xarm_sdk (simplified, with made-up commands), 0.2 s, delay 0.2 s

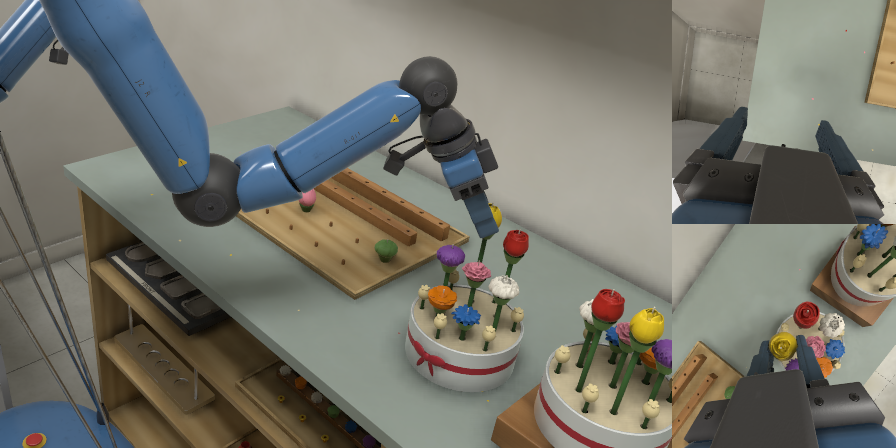R 525 -541 216, 35 -35 -87, -71 -70 0, 33. L 400 238 194, 41 3 -91, -2 -100 -4, 94. Base. Camera -297 -1005 739, 63 58 -52, 71 -70 8
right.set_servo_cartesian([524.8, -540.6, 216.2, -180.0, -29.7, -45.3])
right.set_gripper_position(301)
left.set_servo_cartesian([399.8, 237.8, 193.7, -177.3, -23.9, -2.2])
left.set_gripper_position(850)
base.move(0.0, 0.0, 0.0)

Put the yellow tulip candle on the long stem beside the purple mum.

right.set_servo_cartesian([524.4, -540.5, 199.5, -180.0, -29.8, -45.3])
right.set_gripper_position(215)
left.set_servo_cartesian([399.7, 238.0, 193.7, -177.3, -23.9, -2.2])
base.move(-0.1, -0.2, 0.0)
